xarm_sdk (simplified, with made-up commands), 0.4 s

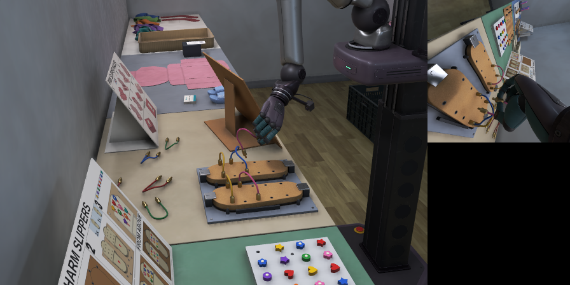R 479 205 127, 66 -8 -75, 10 99 -2, 0, tips 14 36 105, 20 55 107, 7 46 62, -10 43 56, -22 42 51. Base. Camera 737 1403 689, -10 -90 -42, -99 13 -4
arm.set_servo_cartesian([478.8, 205.2, 127.5, -178.5, 41.6, 175.3])
arm.set_gripper_position(0)
arm.move_thumb(13.7, 36.0, 105.1)
arm.move_index(19.6, 55.2, 107.5)
arm.move_middle(6.8, 45.6, 62.3)
arm.move_ring(-10.5, 43.0, 55.7)
arm.move_little(-22.1, 41.8, 50.7)
base.move(0.0, 0.0, 0.0)

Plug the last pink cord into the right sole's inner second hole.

arm.set_servo_cartesian([547.8, 214.4, 112.4, -179.6, 41.9, 175.0])
arm.move_thumb(18.9, 42.9, 102.1)
arm.move_index(20.5, 48.2, 103.6)
arm.move_middle(6.8, 45.6, 62.2)
arm.move_ring(-10.7, 43.3, 55.6)
arm.move_little(-21.6, 41.8, 50.7)
base.move(0.1, 0.0, 0.0)
